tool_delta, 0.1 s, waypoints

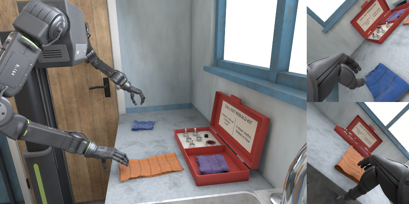R -177 485 730, 35 94 4, 93 -35 9, 80, tips 12 -7 104, 18 86 105, 4 86 105, -11 87 102, -23 86 87. L -110 362 1209, 14 99 -1, -99 14 8, 23, tips 13 -22 104, 17 -57 105, 3 -57 105, -11 -57 102, -23 -58 92. Base. Camera 514, -1 28 96, 100 5 0

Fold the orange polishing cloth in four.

R500488518497501500501t500499500i500501500m500500500r500500500l500501500 L500500500499500500500t500501500i500499500m500501500r500500500l499501500 B501500500
